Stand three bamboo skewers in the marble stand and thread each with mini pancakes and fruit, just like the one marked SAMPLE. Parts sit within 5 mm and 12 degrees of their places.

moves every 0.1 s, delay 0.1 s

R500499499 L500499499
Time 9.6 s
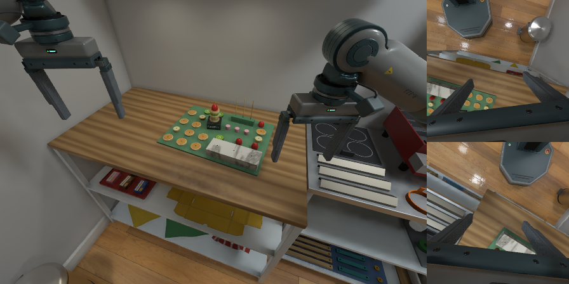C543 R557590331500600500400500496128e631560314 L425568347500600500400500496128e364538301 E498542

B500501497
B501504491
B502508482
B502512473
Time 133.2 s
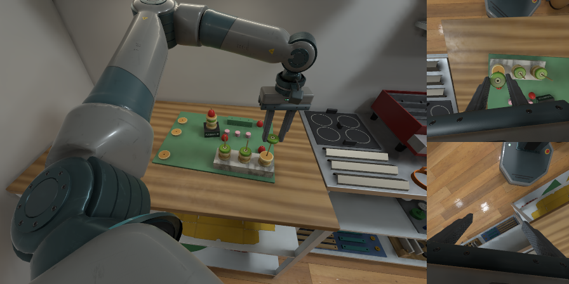C545 R616589253500600500432500573128e652559186 L548605358500600500400500501041e466527378 E547544

L499510500
L499512500
L499517500
L499524500
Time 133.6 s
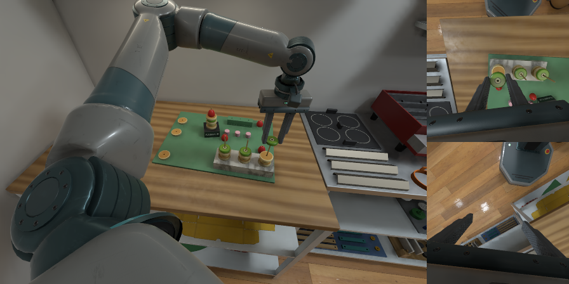C545 R616589253500600500432500573128e652559186 L548608358500600500400500501041e466528378 E547544

L498530500
L498535500
L498533500
L498527500e504512502
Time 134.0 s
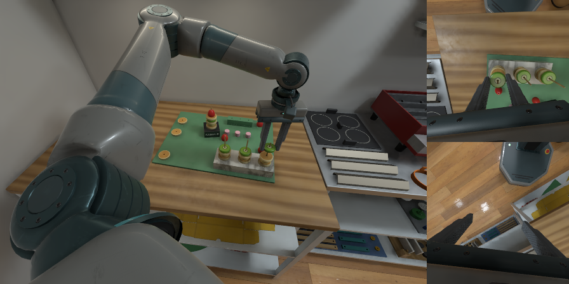C545 R616589253500600500432500573128e652559186 L548617358499600500400499501041e467533379 E547544

L499516500500500499512
L499508500
hold
L499500499
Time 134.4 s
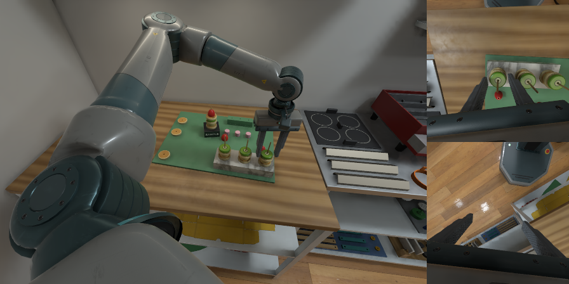C545 R616589253500600500432500573128e652559186 L548625358500600500400500501053e468536380 E547544

hold
hold
L499486500
L498471500
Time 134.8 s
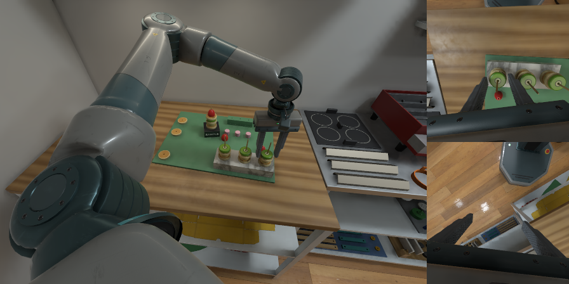C545 R616589253500600500432500573128e652559186 L548625358500600500400500501053e468536380 E547544

L495453502
L489445505500500500506
L475451512e471482496
L462464520e459489496
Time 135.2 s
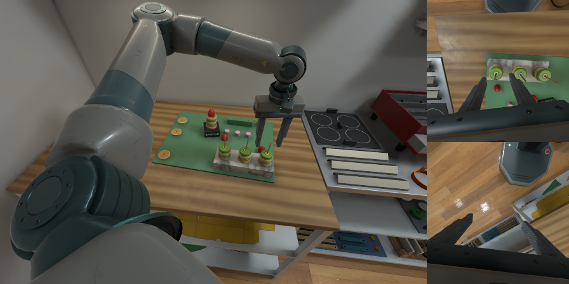C545 R616589253500600500432500573128e651559186 L546610360501600500400501501059e464531379 E547544

L450480527
L444492531
L441501532
L441506532
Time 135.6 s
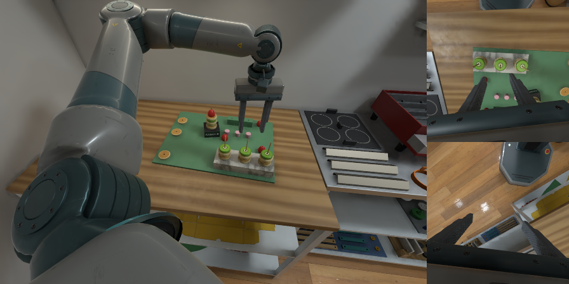C545 R616589253500600500432500573128e652559186 L530604369501600499400501501059e447530377 E547544

L443513531501500501500e447521490
L444519530e450521488
L445523529e452522486
L445525529e456524485
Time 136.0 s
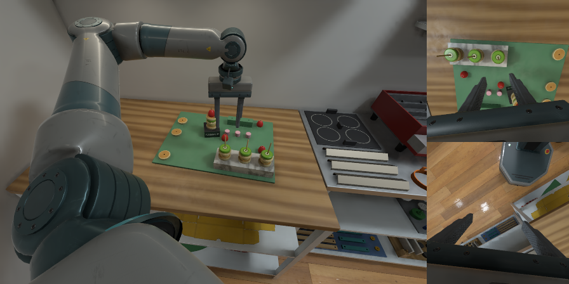C545 R617589253500600500432500573128e652559186 L511609380501600500400501501059e428538374 E547544

L445525530e457524483
L445525530e460522482
L445525529
L445524529
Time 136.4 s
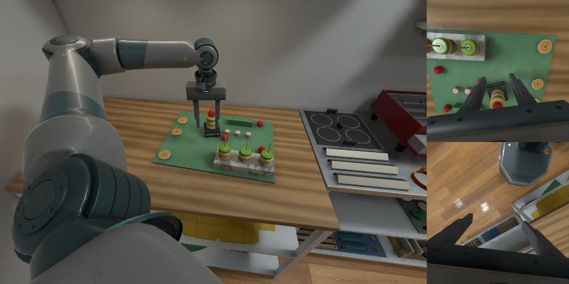C545 R617589253500600500432500573128e652559186 L492617390500600500400500501059e412546368 E547544

L445525529
L445524530
L445525530
L447524528
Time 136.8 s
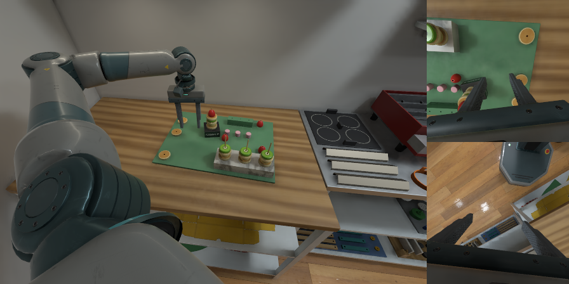C545 R617589253500600500432500573128e652559186 L474626400500600500400500501059e400553361 E547544

L454520524
L464515519
L478508511
hold
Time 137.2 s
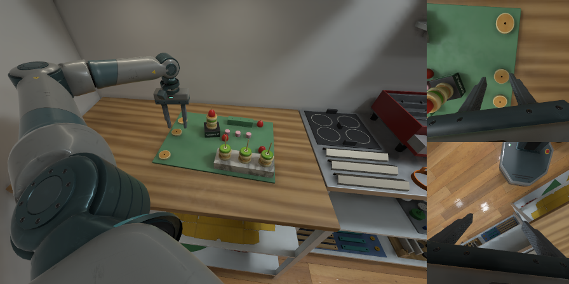C545 R617589253500600500432500573128e652559186 L460633408500600500400500501059e394557356 E547544

hold
hold
hold
L500511499
L500523499
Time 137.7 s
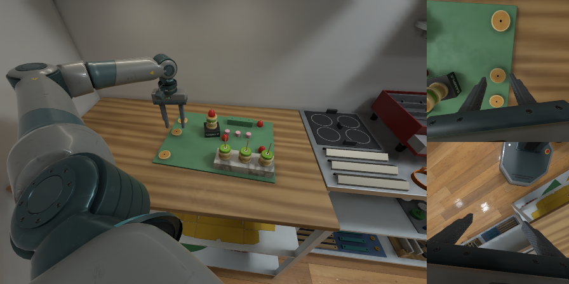C545 R617589253500600500432500573128e652559186 L458634409500600500400500501059e393557355 E547544

L500528499
L500523499
L500513499
hold
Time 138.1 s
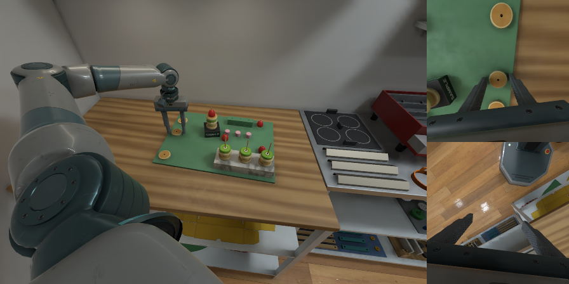C545 R617589253500600500432500573128e652559186 L458642409500600500400500501059e394557356 E547544

hold
L499499499500500500486
hold
L500499499
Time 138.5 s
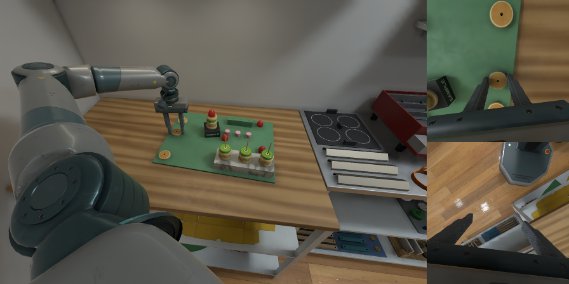C545 R617589253500600500432500573128e652559186 L458643409500600500400500501047e394557356 E547544

hold
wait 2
L504487496
L509476491
L522466481
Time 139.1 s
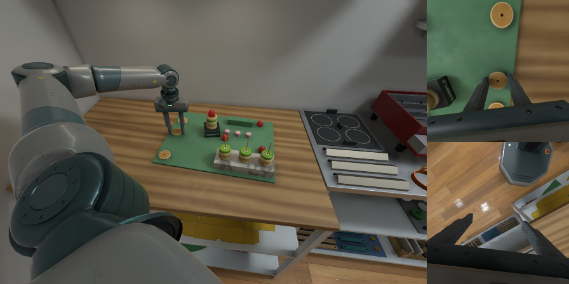C545 R617589253500600500432500573128e652559186 L459642409500600500400500501047e394557356 E547544

L533464471
L542465464
L545466462
L545467461
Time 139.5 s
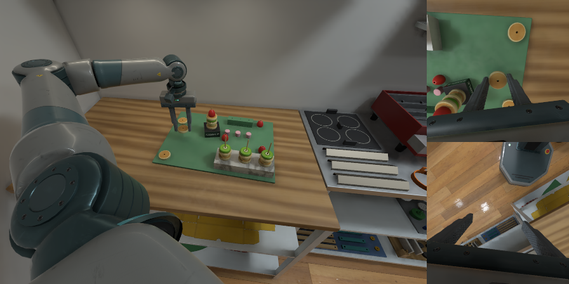C545 R617589253500600500432500573128e652559186 L470630400500600501400500501047e395556357 E547544

Re501501501 L546467461e524484517
L545467460e527481518
L546466461e532478520
L545466460e535478520
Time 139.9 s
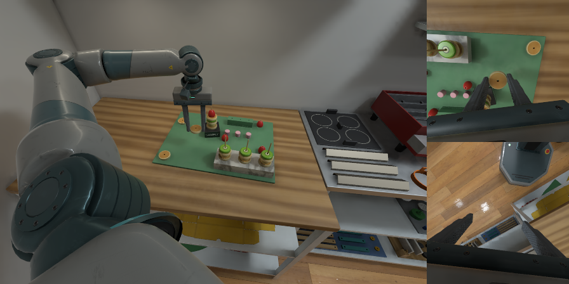C545 R617590253500600500432500573128e652559186 L485620387500600501400500501047e402552362 E547544

L546467460e539475520
L546469460e541473519
L546473461e544472518
L540480465
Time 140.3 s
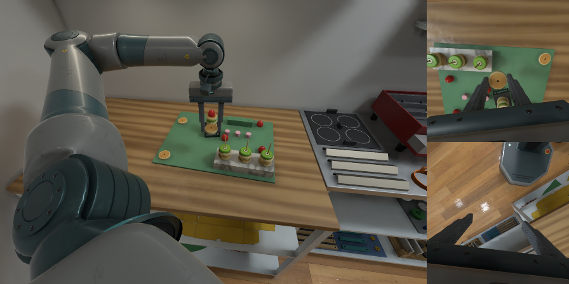C545 R617589253500600500432500573128e652559186 L500609375500600501400500501047e414543369 E547544

L532488471
L519494482
L509497490
hold
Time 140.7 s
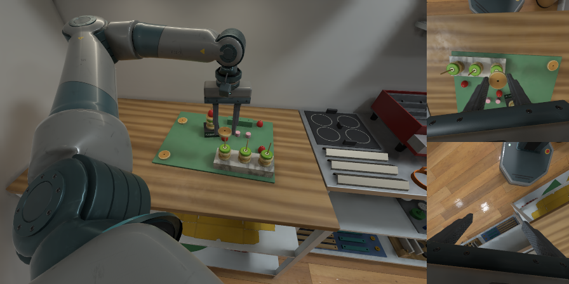C545 R617589253500600500432500573128e652559186 L510605366499600500400499501047e425537373 E547544

hold
hold
hold
L500504500
L500509500
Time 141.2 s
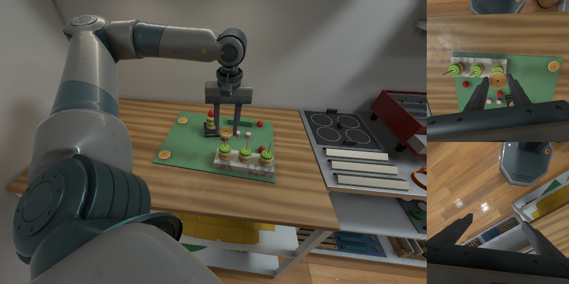C545 R617589253500600500432500573128e652559186 L511605366500600500400500501047e426536373 E547544

L499512500
L499514500
L500518499
L500523498
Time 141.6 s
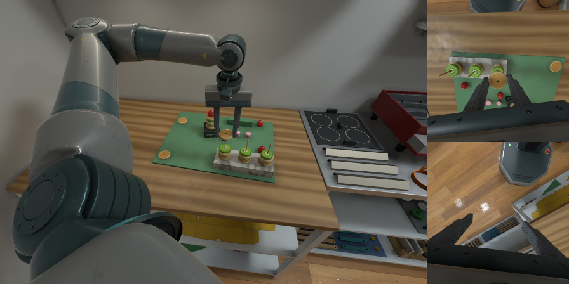C545 R617589253500600500432500573128e652559186 L511609366500600500400500501047e426538374 E547544

L500527498
L500528499e504508503
L500524499e504505502
L500517499500500500512
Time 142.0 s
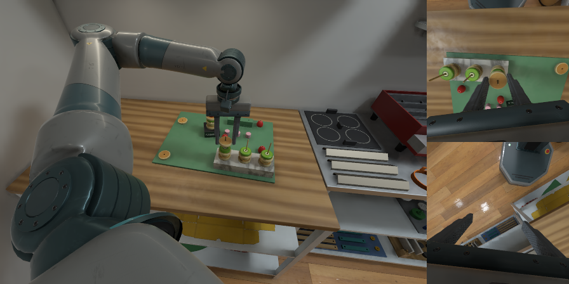C545 R617589253500600500432500573128e652559186 L511617366500600500400500501047e427541374 E547544

L500509499
L500503499
hold
hold
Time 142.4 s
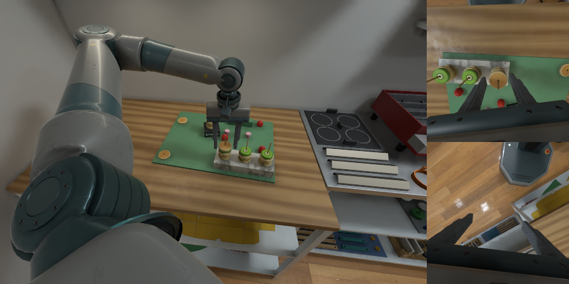C545 R617589253500600500432500573128e652559186 L511622366499600500400499501059e428542375 E547544

hold
L499485499
L497470499
L491453500
L480448501
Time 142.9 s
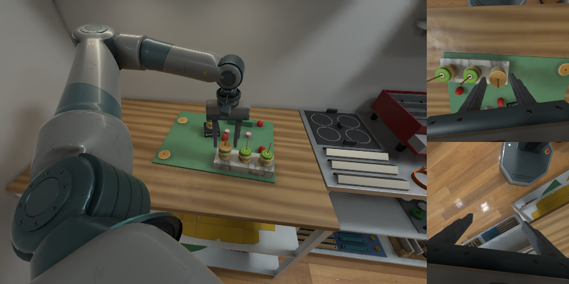C545 R617589253500600500432500573128e652559186 L511618366500600500400500501059e427541374 E547544

L463461504
L448482506
L439506507
L437523508500500500500
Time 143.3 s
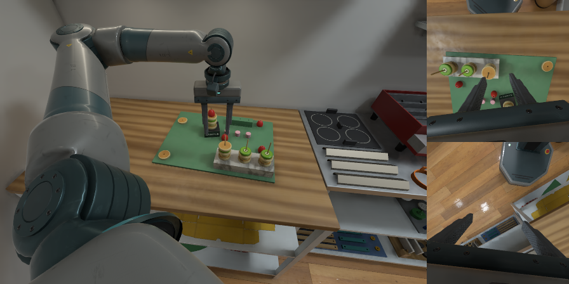C545 R616589253500600500432500573128e652559186 L501605367500600500400500501059e415541370 E547544

L439532507
L440536507
L441537506
L441537506e455533457
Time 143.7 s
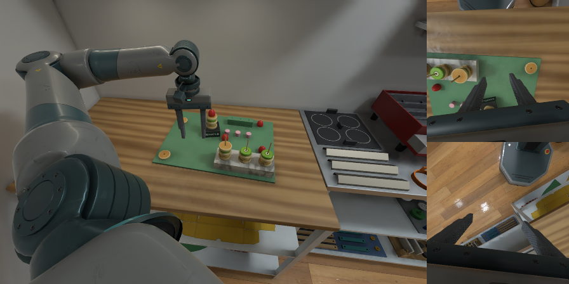C545 R617589253500600500432500573128e652559186 L481614370501600500400501501059e396554358 E547544

L441537507e459531456
L443535507e464530456
L451530505
L461523504
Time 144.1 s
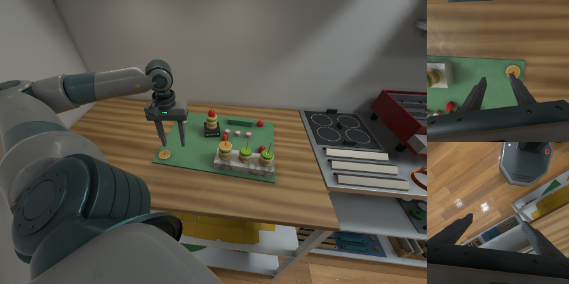C545 R617589253500600500432500573128e652559186 L461627373501600499400501501059e381565343 E547544

L476514502
hold
hold
hold
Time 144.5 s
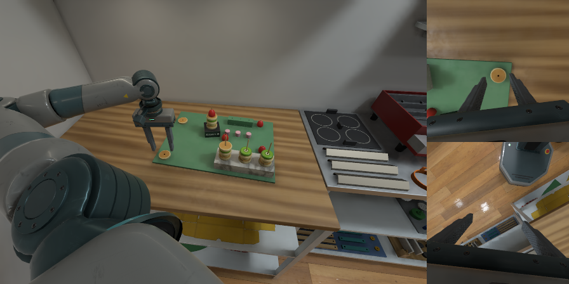C545 R617589253500600500432500573128e652559186 L451633374500600500400500501059e376569335 E547544

hold
L500511499
L500523499
L500527499e502501502
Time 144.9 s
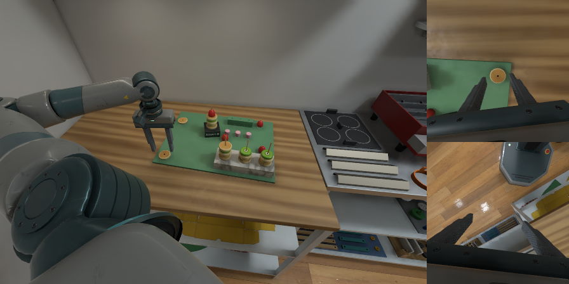C545 R617589253500600500432500573128e652559186 L451636374500600500400500501059e375569335 E547544

L500523499
L500513499
hold
hold
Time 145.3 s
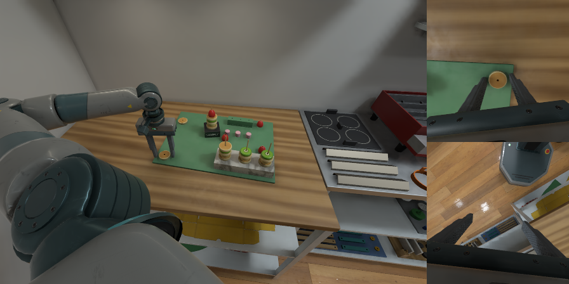C545 R617590253500600500432500573128e652559186 L451643374500600500400500501059e376569335 E547544

L500499499500500500486
hold
L500499499
hold
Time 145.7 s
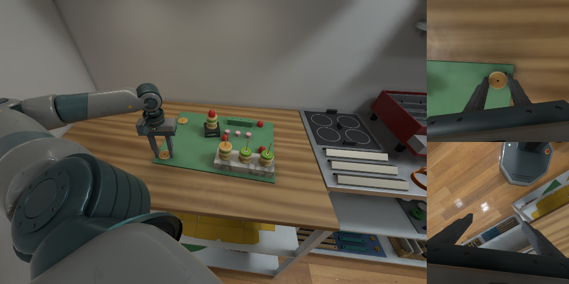C545 R617590253500600500432500573128e652559186 L451644375500600500400500501047e376569335 E547544

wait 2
L505487498
L512475497
L528465495
L541462492
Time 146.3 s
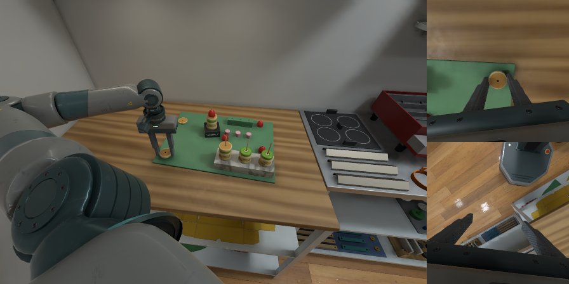C545 R617590253500600500432500573128e652559186 L453639374500600500400500501047e377569336 E547544

L552461490
L556462489
L557462489
L557462489
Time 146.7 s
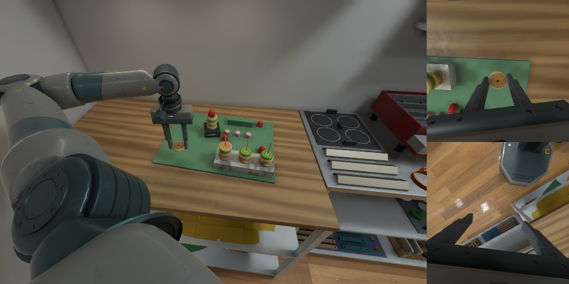C545 R617590253500600500432500573128e652559186 L470626371500600500400500501047e386561348 E547544

L557462489
L557463489
L558464489e557462534
L559466489e559460530
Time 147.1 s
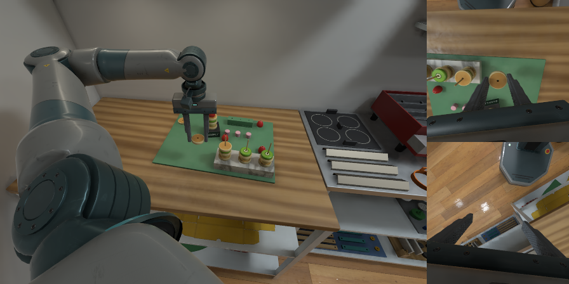C545 R617590253500600500432500573128e652559186 L489614368500600500400500500047e402550362 E547544

L561473489e563459526
L564482488e566466524
L565491488e570469520
L565495488e569476517
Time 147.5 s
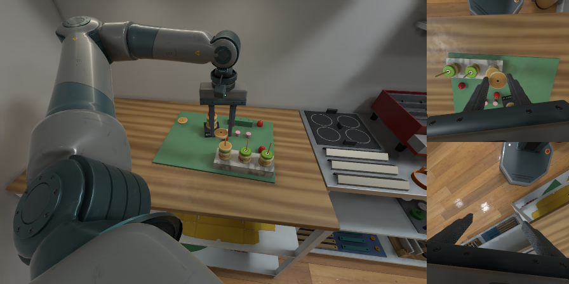C545 R617589253500600500432500573128e652559186 L510606365499600500400499501047e423537372 E547544

L556498489e561482512
L544498491
L527499494
hold
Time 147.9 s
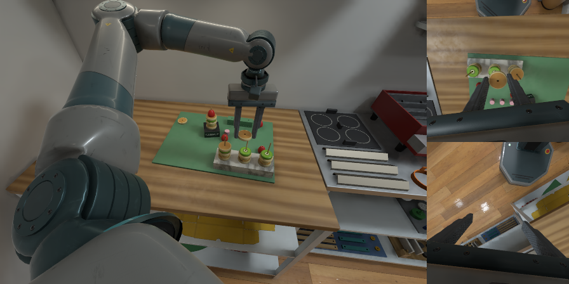C545 R616590253500600500432500573128e651559186 L528605362499600500400499501047e443530377 E547544

hold
hold
hold
hold
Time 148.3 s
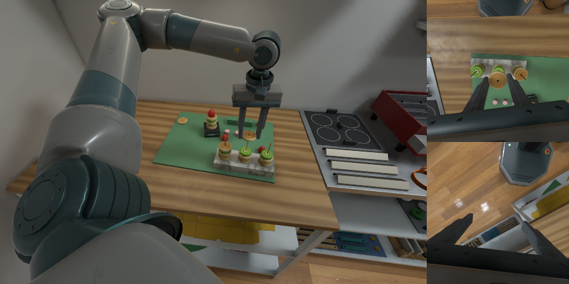C545 R616589253500600500432500573128e652559186 L530605361500600500400500501047e447529377 E547544

L499503499
L499508499
L499512499
L499514500
L499518500
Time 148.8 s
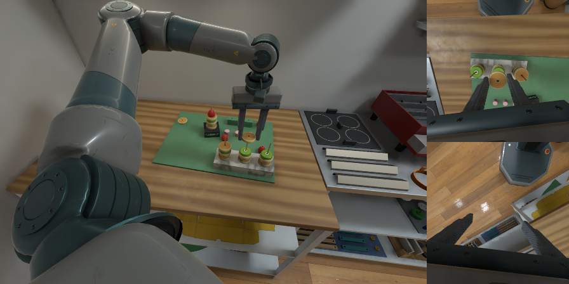C545 R617589253500600500432500573128e652559186 L530607362500600500400500501047e447530377 E547544

L499522500
L499527500
L498529500e504512503
L498524500e504508502
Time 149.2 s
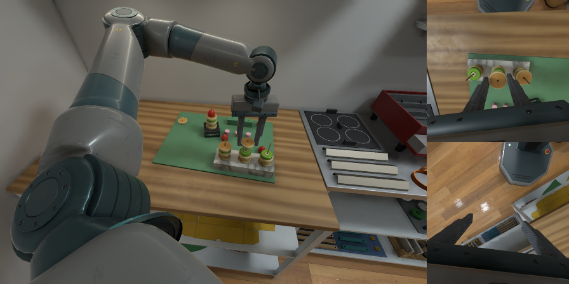C545 R616589253500600500432500573128e652559186 L530615362500600499400500501047e447534378 E547544

L499517500501500500512
L500509500
hold
hold
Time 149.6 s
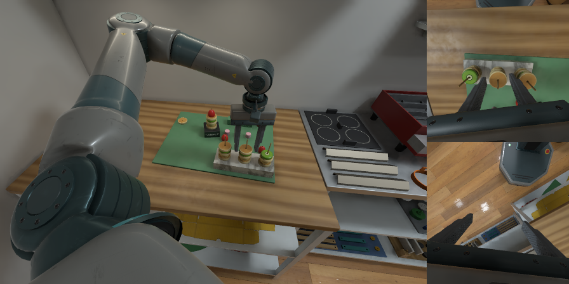C545 R616589253500600500432500573128e652559186 L529622362500600500400500501059e448536379 E547544

L499499499
hold
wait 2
L498486500
L496471503
